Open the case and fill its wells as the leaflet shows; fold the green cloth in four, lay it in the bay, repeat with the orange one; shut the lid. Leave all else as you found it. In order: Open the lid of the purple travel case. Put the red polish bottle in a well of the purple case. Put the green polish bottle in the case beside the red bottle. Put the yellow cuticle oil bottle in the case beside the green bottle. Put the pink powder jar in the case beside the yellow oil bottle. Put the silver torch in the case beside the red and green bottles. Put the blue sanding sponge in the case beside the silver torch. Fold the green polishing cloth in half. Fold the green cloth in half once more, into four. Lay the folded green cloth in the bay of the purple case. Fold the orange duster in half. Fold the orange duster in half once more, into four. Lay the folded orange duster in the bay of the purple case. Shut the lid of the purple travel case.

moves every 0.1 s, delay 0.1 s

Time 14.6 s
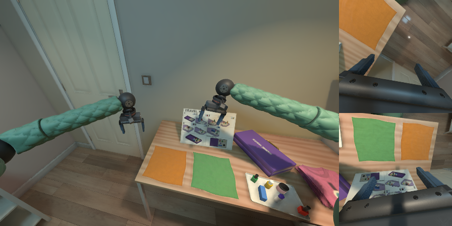C533 R557606384478597492403477499110e669573313 L443624384500600500401500485110e340583311

R483487504502497496500e483490524
R484487504502497496500e483490523
R485488503501497497500e485490520
R486487502501498497500e485489519
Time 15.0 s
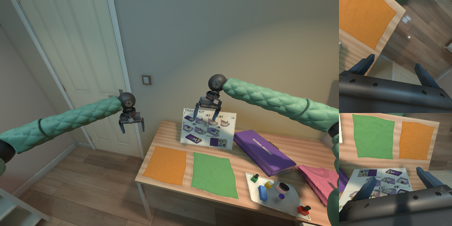C533 R550601387484599494402484493110e664568321 L443624384500600500401500485110e340583311

R487488502502498496500e484489519
R487488502502498496500e485490518
R488488502501498496500e484488518
R489489501501498496500e486489516
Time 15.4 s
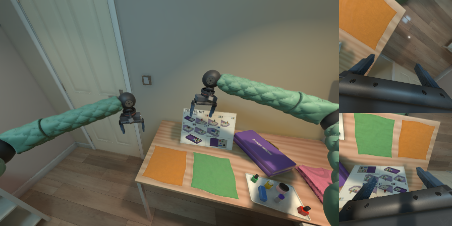C533 R545597388490599496401489490110e659562327 L443624384500600500401500485110e340583311

R490489502502498497500e487490515
R491490501502499497500e488490512
R493490501501499497500e488491512
R493491500501499497500e489492511
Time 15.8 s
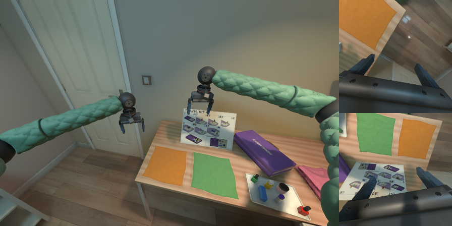C533 R541593389495600497401494488110e655557331 L443624384500600500401500485110e341583311

R493491500501499498500e488492511
R494493500501499498500e489494510
R495493500501499498500e492496508
R496494500e491497508
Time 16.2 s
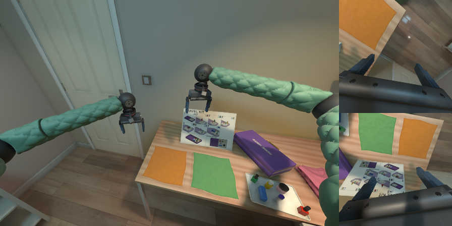C533 R539590390498600499401498486110e652553334 L443624384500600500401500485110e341583311

R497495499501500499500e492498507
R497496499501500499500e493496506
R497497499e493498506
R498497499
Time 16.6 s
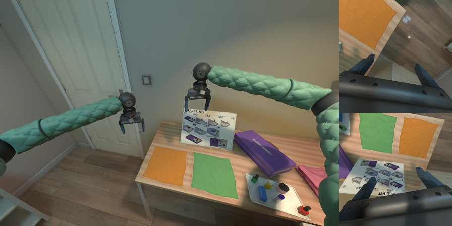C533 R538589390499600499401499486110e651551335 L443624384500600500401500485110e341583311

hold
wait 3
R499498498
R497497497
hold
